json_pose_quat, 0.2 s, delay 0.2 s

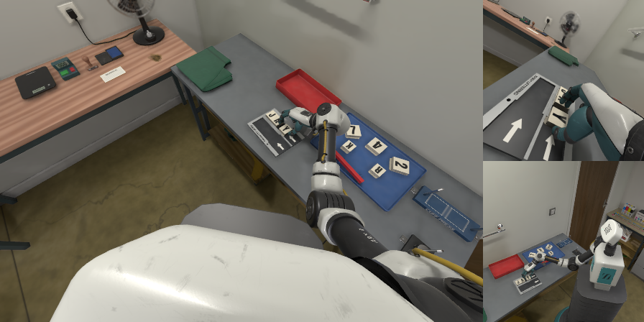R 582 -96 36, 8 31 -95, 68 67 28, 49, tips 15 15 124, 24 79 125, 6 79 125, -10 40 66, -21 39 60. Base. Head 10 62. Camera 68 8 683, 44 8 -90, 17 -98 -1
{"arm": {"position": [0.582, -0.096, 0.036], "rotation": [0.021, -0.370, -0.914, -0.164], "gripper": 0.049, "thumb": [0.015, 0.015, 0.124], "index": [0.024, 0.079, 0.125], "middle": [0.006, 0.079, 0.125], "ring": [-0.010, 0.040, 0.066], "little": [-0.021, 0.039, 0.060]}, "base": [0.000, 0.000, 0.000], "head": [0.175, 1.080]}

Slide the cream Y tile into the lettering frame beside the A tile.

{"arm": {"position": [0.595, -0.083, 0.036], "rotation": [0.021, -0.370, -0.914, -0.165], "middle": [0.007, 0.079, 0.125]}}
